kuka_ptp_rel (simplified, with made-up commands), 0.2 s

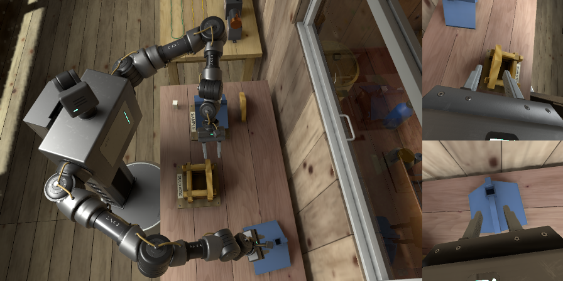R joints 94 21 -117 60 -33 7 -72, 781 -187 134, 50 30 -81, 51 -86 0, 47. L joints 110 39 -114 127 -35 -6 -73, 481 90 232, 23 -58 -78, -93 -36 -1, 47. Torso joints 761. Base. Camera 617 -417 1428, -12 43 -90, 96 29 1

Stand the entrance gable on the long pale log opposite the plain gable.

R: PTP_REL {A1 0.01, A2 0.09, A3 0.01, A4 0.11, A5 0.03, A6 -0.03, A7 0.00}
L: PTP_REL {A1 2.96, A2 6.89, A3 0.31, A4 -0.07, A5 -2.16, A6 6.43, A7 -4.05}
